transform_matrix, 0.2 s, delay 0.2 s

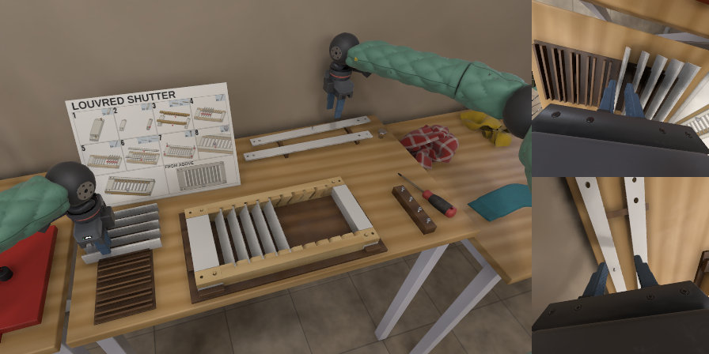R 997 -307 108, 0 0 -100, -100 -3 0, 47. L 688 422 58, 0 0 -100, 100 -1 0, 17. Base. Camera 139 193 736, 68 -21 -70, -29 -96 1
right matrix: 0.030 -1.000 -0.005 0.997 -1.000 -0.030 0.005 -0.307 -0.005 0.005 -1.000 0.108; gripper: 0.047
left matrix: 0.007 1.000 0.002 0.688 1.000 -0.007 0.003 0.422 0.003 0.002 -1.000 0.058; gripper: 0.017
base: 0.000 0.000 0.000

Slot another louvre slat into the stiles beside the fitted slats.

right matrix: 0.030 -1.000 -0.005 0.997 -1.000 -0.030 0.007 -0.308 -0.007 0.005 -1.000 0.108
left matrix: 0.006 1.000 0.003 0.689 1.000 -0.006 0.002 0.421 0.002 0.003 -1.000 0.037
